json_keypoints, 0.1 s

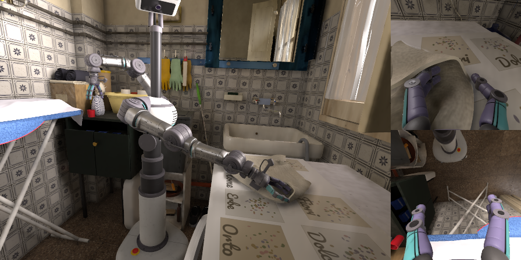R 270 53 244, 0 0 -100, 0 100 0, 83, tips 0 -50 96, 8 49 97, -8 49 97. L -554 379 25, -88 29 -38, 31 95 0, 43, tips 0 28 96, 8 -27 97, -8 -26 97. Camera -350 893 316, 13 -96 -23, -99 -15 5
{"right": {"points": [270.3, 53.0, 364.3, 270.5, 1.4, 244.3, 270.5, 104.6, 244.3], "thumb": [0.0, -49.8, 96.1], "index": [7.6, 49.0, 96.9], "middle": [-7.6, 49.0, 96.9]}, "left": {"points": [-448.8, 344.7, 70.0, -544.6, 409.3, 24.7, -564.2, 349.6, 24.7], "thumb": [0.0, 27.5, 95.9], "index": [7.6, -26.7, 96.6], "middle": [-7.6, -26.5, 96.7]}}

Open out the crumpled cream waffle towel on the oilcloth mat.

{"right": {"points": [270.4, 53.0, 364.1, 270.6, 1.4, 244.1, 270.6, 104.6, 244.1]}, "left": {"points": [-448.9, 344.7, 70.0, -544.7, 409.1, 24.7, -564.2, 349.7, 24.7], "thumb": [0.0, 27.3, 95.8], "index": [7.6, -26.8, 96.6], "middle": [-7.6, -26.3, 96.7]}}
